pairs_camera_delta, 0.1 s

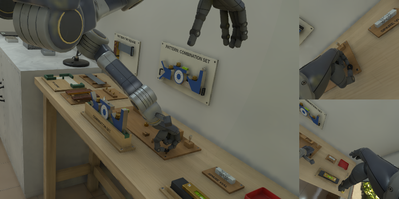R 139 -132 675, -12 93 34, 82 -10 56, 96, tips 15 -12 123, 21 106 124, 4 106 125, -13 107 122, -28 104 102. L 57 182 1053, -12 93 35, -82 10 -56, 8, tips 17 -30 106, 18 -62 108, 6 -44 74, -10 -40 66, -22 -39 60. Base. Camera 534, 12 -93 -34

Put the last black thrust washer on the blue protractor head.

R: position x=+0 y=+0 z=+0 | L: position x=+0 y=-3 z=-1 grip=-3 thumb thumb_x=+0 thumb_y=-2 thumb_z=-2 index index_x=+1 index_y=+3 index_z=-2 middle middle_x=+0 middle_y=+0 middle_z=-3 ring ring_x=+0 ring_y=+0 ring_z=-3 little little_x=+1 little_y=+0 little_z=-3 | base forward=+0 left=+0 turn_left=+0.0
